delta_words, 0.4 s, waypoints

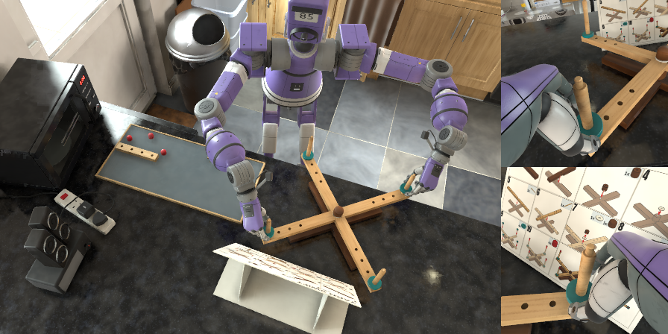R 63 1231 590, 42 91 -4, -9 0 -100, 24, tips 16 20 124, 16 72 126, 7 45 63, -11 43 56. L 561 1231 758, -42 91 7, 16 0 99, 23, tips 15 -20 124, 15 -71 125, 7 -45 63, -10 -43 56. Base. Camera 1345, 1 82 57, 100 -1 0

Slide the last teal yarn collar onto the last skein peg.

R down 23 tipaway 0 close 15t500508499i501492499m500500500 L down 23 tipaway 0 close 15t501490498i501509498m500500501r500500500 B500500500
